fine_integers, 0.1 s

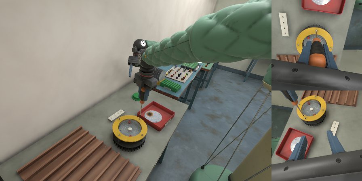R 834 -242 265, 7 71 -70, 99 -10 0, 50. L 782 -52 243, 0 0 -100, -72 70 0, 27. Base. Camera 841 551 658, -2 -85 -53, -100 -3 9
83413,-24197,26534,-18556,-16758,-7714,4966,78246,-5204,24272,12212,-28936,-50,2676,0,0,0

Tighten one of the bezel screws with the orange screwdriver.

83389,-24131,26472,-18558,-16759,-7707,4966,78280,-5107,24112,18621,-25277,-66,48,0,-3,-4
